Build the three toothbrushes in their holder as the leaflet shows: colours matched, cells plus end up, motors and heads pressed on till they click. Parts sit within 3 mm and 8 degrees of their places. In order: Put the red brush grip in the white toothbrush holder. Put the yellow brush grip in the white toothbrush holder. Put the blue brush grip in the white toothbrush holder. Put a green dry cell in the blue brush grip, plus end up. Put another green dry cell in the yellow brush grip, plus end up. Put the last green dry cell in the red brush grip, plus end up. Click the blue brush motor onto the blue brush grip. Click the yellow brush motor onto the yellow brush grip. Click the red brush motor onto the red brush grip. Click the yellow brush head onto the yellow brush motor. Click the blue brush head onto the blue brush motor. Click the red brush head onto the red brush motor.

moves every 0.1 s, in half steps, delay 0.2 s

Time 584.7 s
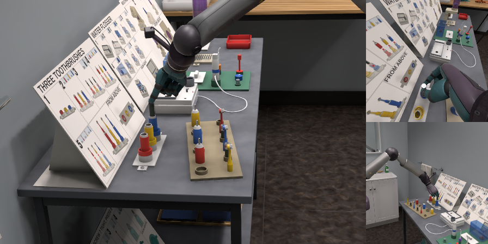C524 R472648633447584491515519597003t515533624i516557626m507545563r490542556l478542551e570551614

R500502485530500496500
R500504485524500496500
R499508489517500498500
R500510494
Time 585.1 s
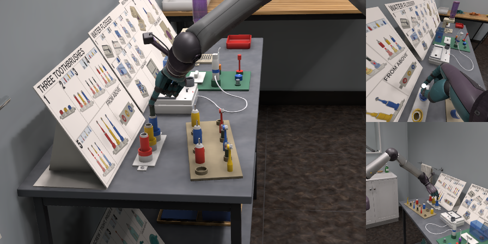C524 R472649632449586503515505599003t515533624i516557626m507545563r490542556l478542551e568554608

R502512499
R502512499
R502514501
R502514501t502512496r500501500
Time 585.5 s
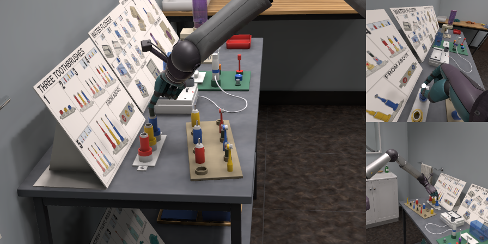C524 R471651631449586508515500599003t515533624i516557626m507545563r490542556l478542551e566555606

R502514501
R502512501
R502512501
R502512501
